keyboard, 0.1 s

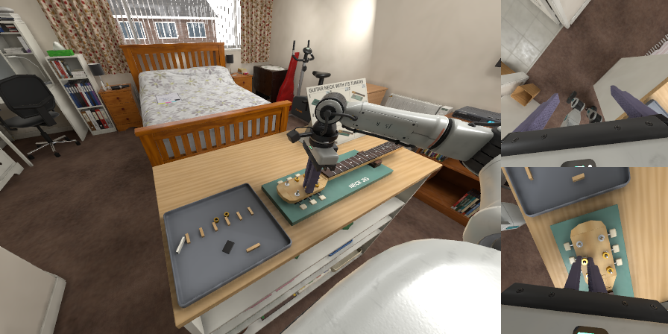R 189 405 408, 0 100 0, -5 0 100, 15. L -470 270 51, 0 100 0, 17 0 99, 128. Base. Camera 471, 0 62 78, 100 0 0

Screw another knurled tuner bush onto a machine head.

R> e12 x15
